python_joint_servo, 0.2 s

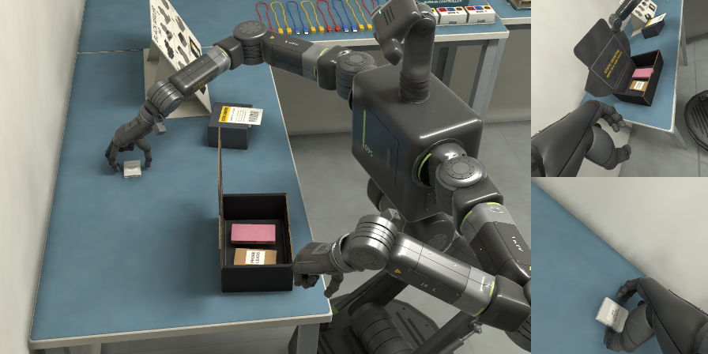R joints 88 63 -91 89 59 -57 50, 581 -403 21, -1 0 -100, 97 -25 -1, 65, tips 15 7 124, 24 86 125, 6 87 126, -10 40 66, -21 39 59. L joints 81 81 -57 122 110 -72 -19, 369 272 167, 0 0 -100, -50 87 0, 30, tips 15 -24 124, 24 -69 125, 7 -69 125, -10 -40 66, -22 -39 59. Torso joints 247. Base. Camera 810 1044 1175, -30 -71 -64, -92 38 1
right.servo_j([1.534, 1.102, -1.581, 1.556, 1.035, -0.996, 0.879])
right.gripper.move(0.065)
right.move_thumb(0.015, 0.007, 0.124)
right.move_index(0.024, 0.086, 0.125)
right.move_middle(0.006, 0.087, 0.126)
right.move_ring(-0.010, 0.040, 0.066)
right.move_little(-0.021, 0.039, 0.059)
left.servo_j([1.419, 1.421, -1.003, 2.128, 1.926, -1.263, -0.327])
left.gripper.move(0.030)
left.move_thumb(0.015, -0.024, 0.124)
left.move_index(0.024, -0.069, 0.125)
left.move_middle(0.007, -0.069, 0.125)
left.move_ring(-0.010, -0.040, 0.066)
left.move_little(-0.022, -0.039, 0.059)
torso.move(0.247)
base.move(0.000, 0.000, 0.000)

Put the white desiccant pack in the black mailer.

right.servo_j([1.522, 1.100, -1.583, 1.554, 1.025, -0.986, 0.888])
right.gripper.move(0.064)
right.move_ring(-0.010, 0.040, 0.065)
left.move_index(0.025, -0.069, 0.125)
left.move_little(-0.021, -0.039, 0.059)
